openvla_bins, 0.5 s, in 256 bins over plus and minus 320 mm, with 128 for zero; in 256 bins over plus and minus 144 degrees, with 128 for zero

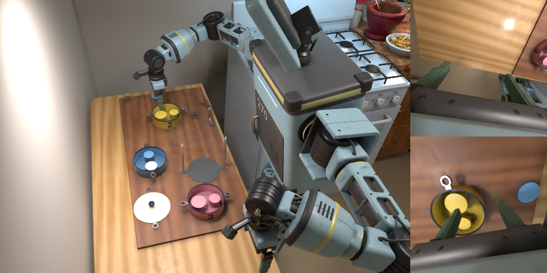R -214 -170 1631, -1 73 68, -32 -65 69, 74. L 129 283 908, 0 72 69, -23 -67 71, 110. Base. Camera 1097, 0 -72 -69

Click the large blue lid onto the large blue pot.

119 105 165 128 125 125 170 128 128 128 128 128 128 255 128 128 128
